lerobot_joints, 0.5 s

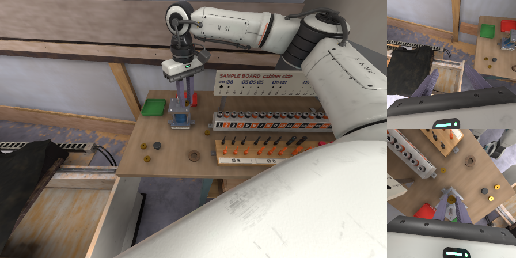R joints 100 35 -93 84 -82 94 -141, 524 -193 160, 0 -1 -100, -17 99 -1, 25. L joints 105 71 -65 118 -86 98 38, 450 310 325, 49 -9 -87, -17 -99 1, 85. Torso joints 344. Base. Head -26 50. Camera 139 -34 488, 57 -29 -77, -45 -90 0
{"right_j1.pos": 100.4, "right_j2.pos": 35.0, "right_j3.pos": -92.9, "right_j4.pos": 83.6, "right_j5.pos": -82.2, "right_j6.pos": 94.3, "right_j7.pos": -141.0, "right_grip.pos": 19, "left_j1.pos": 104.7, "left_j2.pos": 71.1, "left_j3.pos": -65.0, "left_j4.pos": 117.6, "left_j5.pos": -85.7, "left_j6.pos": 98.0, "left_j7.pos": 37.9, "left_grip.pos": 66, "t1.pos": 343.9, "forward.pos": 0.0, "left.pos": 0.0, "turn_left.pos": 0.0, "pan.pos": -26.5, "tilt.pos": 50.1}

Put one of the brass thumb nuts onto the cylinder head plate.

{"right_j1.pos": 99.7, "right_j2.pos": 35.6, "right_j3.pos": -93.0, "right_j4.pos": 84.3, "right_j5.pos": -82.7, "right_j6.pos": 93.3, "right_j7.pos": -140.9, "right_grip.pos": 0, "left_j1.pos": 104.6, "left_j2.pos": 71.1, "left_j3.pos": -65.0, "left_j4.pos": 117.6, "left_j5.pos": -85.7, "left_j6.pos": 98.0, "left_j7.pos": 37.9, "left_grip.pos": 66, "t1.pos": 344.0, "forward.pos": 0.1, "left.pos": 0.0, "turn_left.pos": 0.0, "pan.pos": -26.5, "tilt.pos": 50.0}
